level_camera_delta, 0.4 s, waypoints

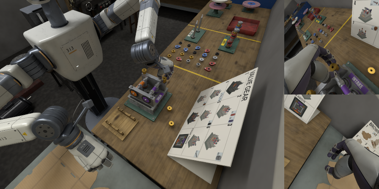R -170 520 112, 0 100 0, 83 0 -56, 24, tips 15 27 124, 23 66 126, 7 67 125, -9 40 66, -21 39 59. L 79 491 459, 0 100 0, -79 0 -62, 18, tips 15 -29 124, 24 -63 125, 6 -62 125, -9 -40 59, -21 -39 53. Camera 657, -5 80 60, 100 6 0

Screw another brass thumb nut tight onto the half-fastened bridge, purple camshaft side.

R500501500500500500499t500500500i500500500m500500500l500500499 L500500500499600500485t499488497i500504499m500506498r499499499l500499498
